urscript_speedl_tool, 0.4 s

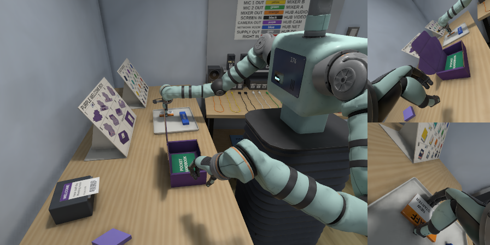R -125 574 1178, 0 100 2, -14 -2 99, 54, tips 12 4 105, 18 70 105, 4 71 105. L 48 434 444, -7 98 18, 73 18 -66, 27, tips 12 -19 105, 17 -59 105, 4 -59 105. Base. Camera 590, -1 48 88, 100 2 0

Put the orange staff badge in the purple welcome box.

speedl(in_tool([0.000, 0.003, -0.046, 0.00, 0.00, 0.00]), a=5) # right
rq_move(133) # right
set_thumb([0.000, 0.003, -0.001]) # right
set_index([0.000, 0.000, 0.000]) # right
set_middle([0.000, 0.000, 0.000]) # right
speedl(in_tool([0.000, -0.001, 0.000, 0.00, 0.00, 0.00]), a=5) # left
rq_move(169) # left
set_thumb([0.000, 0.000, 0.000]) # left
set_index([0.000, 0.000, 0.000]) # left
set_middle([0.000, 0.000, 0.000]) # left
set_base([0.000, 0.000, 0.000])
